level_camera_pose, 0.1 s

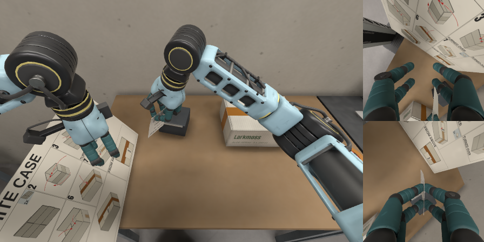R -62 349 335, -32 94 16, -74 -35 58, 0, tips 18 -4 130, 19 6 130, -19 5 130, -19 -5 130. L -184 339 207, 0 100 1, -57 0 82, 35, tips 18 26 131, 19 -26 131, -19 -26 131, -19 26 131. Base. Head 0 49. Camera 587, 0 75 66, 100 0 0
R485587334468594516426465558000t500500500i500500500m500500500r500500500 L454585302500600501443500582035t500500500i500500500m500500500r500500500 B500500500 E500500

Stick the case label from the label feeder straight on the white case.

R484586332462592506447473580000t500520488i500472480m500472480r500527481
